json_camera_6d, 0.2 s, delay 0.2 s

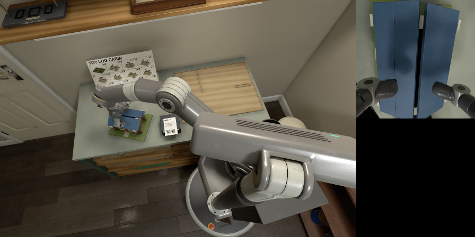R -315 -15 1143, 10 32 94, 21 -93 29, 46, tips 0 -36 158, 30 124 158, 0 33 160, -30 123 158. Base. Camera 1137, -7 -45 -89
{"arm": {"position": [-0.315, -0.015, 1.143], "rotation": [-0.973, -0.164, 0.163, 0.206, -0.933, 0.294], "gripper": 0.046, "thumb": [0.000, -0.036, 0.158], "index": [0.030, 0.124, 0.158], "middle": [0.000, 0.033, 0.160], "ring": [-0.030, 0.123, 0.158]}, "base": [0.000, 0.000, 0.000]}

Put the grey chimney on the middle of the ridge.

{"arm": {"position": [-0.215, -0.040, 1.133], "rotation": [-0.969, -0.181, 0.167, 0.227, -0.920, 0.319], "gripper": 0.045, "thumb": [0.000, -0.036, 0.159], "index": [0.030, 0.124, 0.157], "middle": [0.000, 0.034, 0.160], "ring": [-0.030, 0.125, 0.157]}, "base": [0.000, 0.000, 0.000]}
